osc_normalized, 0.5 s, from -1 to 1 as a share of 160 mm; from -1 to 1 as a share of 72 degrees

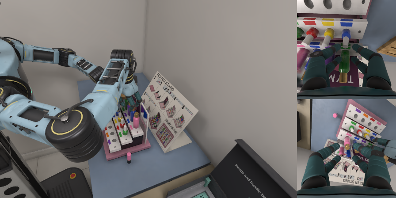R 453 -271 310, 15 3 -99, -20 98 0, 30, tips 18 -23 131, 19 23 131, -19 23 131, -19 -23 131. L 490 -96 167, 40 -14 -90, 23 97 -5, 26, tips 18 21 131, 19 -21 131, -19 -20 131, -19 20 131. Base. Camera 168 -742 767, 50 61 -61, 80 -59 7

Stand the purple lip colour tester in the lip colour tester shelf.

[0.000, 0.002, 0.000, 0.000, 0.000, 0.000, 0.46, 0.000, 0.000, 0.000, 0.000, 0.000, 0.000, 0.000, 0.000, 0.000, 0.000, 0.000, 0.000, -0.008, 0.604, 0.017, 0.008, -0.005, -0.001, 0.54, 0.000, 0.000, 0.000, 0.000, 0.000, 0.000, 0.000, 0.000, 0.000, 0.000, 0.000, 0.000, 0.000, 0.000, 0.000]
